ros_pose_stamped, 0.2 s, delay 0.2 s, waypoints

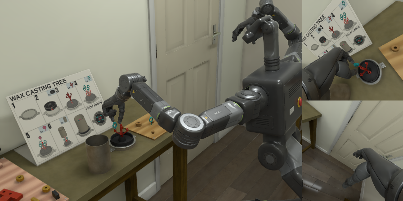R 345 -366 282, 0 0 -100, 100 0 0, 96, tips 15 -12 123, 21 106 124, 4 106 125, -13 107 122, -28 104 102. L 507 501 116, 0 0 -100, -100 -6 0, 9, tips 15 -30 125, 15 -66 126, 7 -43 74, -9 -40 66, -21 -39 59. Base. Camera -438 1416 787, 58 -70 -41, -78 -62 -4
right_pose: {position: {x: 0.3452, y: -0.3656, z: 0.2815}, orientation: {x: -0.707, y: -0.707, z: 0.000, w: 0.000}}
right_gripper: {position: 0.0960}
right_thumb: {thumb_x: 0.0149, thumb_y: -0.0120, thumb_z: 0.1231}
right_index: {index_x: 0.0211, index_y: 0.1056, index_z: 0.1242}
right_middle: {middle_x: 0.0039, middle_y: 0.1063, middle_z: 0.1253}
right_ring: {ring_x: -0.0125, ring_y: 0.1067, ring_z: 0.1216}
right_little: {little_x: -0.0282, little_y: 0.1043, little_z: 0.1022}
left_pose: {position: {x: 0.5072, y: 0.5014, z: 0.1161}, orientation: {x: 0.729, y: -0.684, z: 0.002, w: 0.000}}
left_gripper: {position: 0.0093}
left_thumb: {thumb_x: 0.0145, thumb_y: -0.0305, thumb_z: 0.1248}
left_index: {index_x: 0.0147, index_y: -0.0662, index_z: 0.1263}
left_middle: {middle_x: 0.0067, middle_y: -0.0433, middle_z: 0.0739}
left_ring: {ring_x: -0.0094, ring_y: -0.0402, ring_z: 0.0656}
left_little: {little_x: -0.0213, little_y: -0.0390, little_z: 0.0592}
base: {forward: 0.0000, left: 0.0000, turn_left: 0.000}

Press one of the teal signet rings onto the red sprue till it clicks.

right_pose: {position: {x: 0.3450, y: -0.3661, z: 0.2812}, orientation: {x: -0.707, y: -0.707, z: 0.000, w: 0.001}}
left_pose: {position: {x: 0.5193, y: 0.5025, z: 0.0984}, orientation: {x: 0.729, y: -0.684, z: 0.001, w: 0.001}}
left_gripper: {position: 0.0081}
left_thumb: {thumb_x: 0.0150, thumb_y: -0.0291, thumb_z: 0.1248}
left_index: {index_x: 0.0147, index_y: -0.0632, index_z: 0.1253}
left_middle: {middle_x: 0.0067, middle_y: -0.0432, middle_z: 0.0734}
left_ring: {ring_x: -0.0095, ring_y: -0.0403, ring_z: 0.0653}
left_little: {little_x: -0.0211, little_y: -0.0389, little_z: 0.0592}
base: {forward: 0.0000, left: 0.0003, turn_left: 0.000}
